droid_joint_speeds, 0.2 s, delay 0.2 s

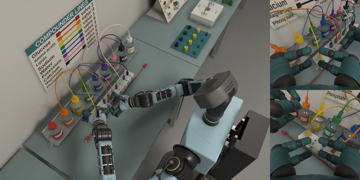R joints 36 16 -56 111 -1 -62 119, 551 58 108, 82 41 -40, 52 -83 22, 14, tips 19 -15 109, 19 15 109, -19 15 109, -19 -15 109. L joints 53 62 -57 116 56 -35 98, 581 139 153, 72 -54 -44, -67 -72 -20, 14, tips 19 15 109, 19 -15 109, -19 -15 109, -19 15 109. Torso joints 662. Base. Camera 73 569 1281, 29 -48 -83, -85 -53 1

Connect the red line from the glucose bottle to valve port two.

[0.18, 0.41, 0.11, 0.10, 0.95, -0.25, -0.64, 0.87, 0.000, 0.000, 0.000, 0.000, 0.000, 0.000, 0.000, 0.000, 0.000, 0.000, 0.000, 0.000, 0.22, -0.16, -0.12, -0.21, 0.39, -0.56, -0.55, 0.88, 0.000, 0.000, 0.000, 0.000, 0.000, 0.000, 0.000, 0.000, 0.000, 0.000, 0.000, 0.000, 0.000, 0.000, 0.000, 0.00]
